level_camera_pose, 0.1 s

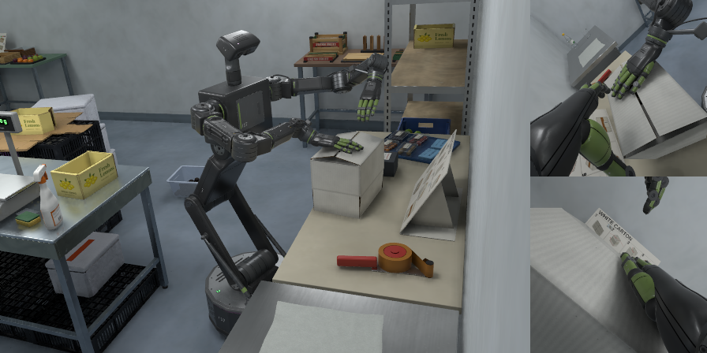R 224 848 1911, 38 91 -13, 87 -41 -29, 25, tips 52 106 73, 27 140 101, 5 152 103, -17 145 98, -39 119 90. L 351 711 2015, -1 100 1, 45 -1 89, 96, tips 15 36 106, 21 -129 107, 4 -130 108, -12 -131 105, -31 -125 83. Base. Camera 1845, -4 42 90, 100 9 0
R556712728538591487587459471025t500500500i500500500m500500500r500500500l500500500 L588678754499600501545499589096t500500500i500500500m500500500r500500500l500500500 B500500500

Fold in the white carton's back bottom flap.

R556716728539591488587459471029t505497502i500502497m500502499l500501498 L588677754500600501545499589096i501500500r500500499
